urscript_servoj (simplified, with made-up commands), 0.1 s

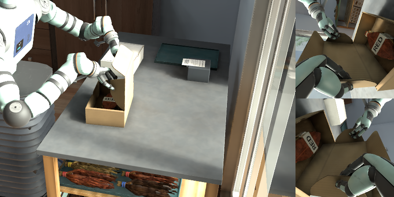R joints 49 52 -33 124 67 -68 -1, 526 -107 172, 59 -1 -81, 21 97 14, 0, tips 14 32 103, 17 41 104, 4 42 103. L joints 43 44 -24 124 69 -77 -6, 526 110 171, 59 1 -81, -22 96 -15, 0, tips 11 -32 103, 17 -39 104, 4 -47 103. Torso joints 185. Base. Camera 835 -1504 982, -10 85 -51, 99 15 4
right: servoj([0.8487, 0.9151, -0.5760, 2.1584, 1.1770, -1.1876, -0.0197])
right: rq_move(255)
right: set_thumb([0.014, 0.032, 0.103])
right: set_index([0.017, 0.041, 0.104])
right: set_middle([0.004, 0.042, 0.103])
left: servoj([0.7443, 0.7663, -0.4169, 2.1561, 1.2086, -1.3413, -0.1053])
left: rq_move(255)
left: set_thumb([0.011, -0.032, 0.103])
left: set_index([0.017, -0.039, 0.104])
left: set_middle([0.004, -0.047, 0.103])
set_torso([0.185])
set_base([0.000, 0.000, 0.0000])

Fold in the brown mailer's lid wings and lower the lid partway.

right: servoj([0.8644, 0.8477, -0.6036, 2.1955, 1.0313, -1.3592, 0.2415])
right: set_thumb([0.017, 0.058, 0.089])
right: set_index([0.015, 0.019, 0.091])
right: set_middle([0.004, 0.039, 0.101])
left: servoj([0.7645, 0.7034, -0.4619, 2.1956, 1.0416, -1.4852, 0.1454])
left: set_thumb([0.018, -0.059, 0.088])
left: set_index([0.015, -0.020, 0.092])
left: set_middle([0.004, -0.043, 0.101])
